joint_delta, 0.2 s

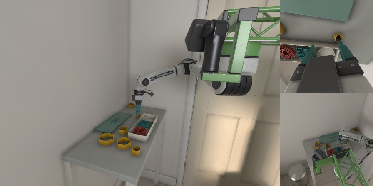R joints 71 97 -105 113 91 -73 24, 790 -211 71, 0 0 -100, 28 -96 0, 78. Torso joints 351. Camera 509 640 434, 30 -92 -25, -95 -32 4

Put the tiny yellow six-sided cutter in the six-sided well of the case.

R498486496434506498490500 T501
